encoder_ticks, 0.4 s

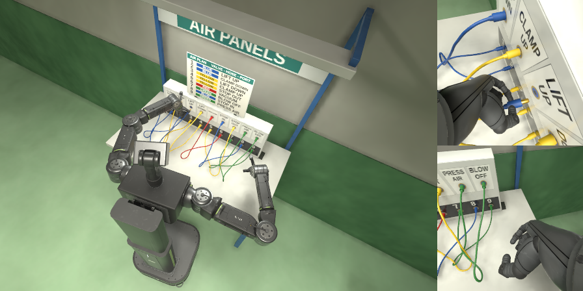R joints 87 104 -82 127 89 -65 84, 395 -375 1051, 9 62 -78, 65 -63 -42, 14, tips 14 21 91, 14 58 91, 6 37 63, -8 34 56, -17 33 50. L joints 84 25 -82 56 80 -67 133, 715 123 1002, 38 -72 -58, -11 -66 75, 3, tips 14 -27 90, 17 -48 93, 5 -38 52, -9 -37 46, -18 -36 42. Torso joints 739. Base. Camera -326 -316 2212, 58 10 -81, 31 -94 10
3034,3231,1117,3493,3055,1307,3006,14,14,21,91,14,58,91,6,37,63,-8,34,56,-17,33,50,3003,2327,1111,2690,2961,1286,3556,3,14,-27,90,17,-48,93,5,-38,52,-9,-37,46,-18,-36,42,739,0,0,2048

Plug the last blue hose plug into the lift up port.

3034,3231,1117,3493,3055,1307,3006,14,14,21,90,14,58,91,6,37,63,-8,34,55,-18,33,50,3005,2321,1114,2673,2964,1285,3544,0,16,-37,85,18,-36,85,5,-38,53,-9,-37,46,-19,-36,42,739,0,0,2048
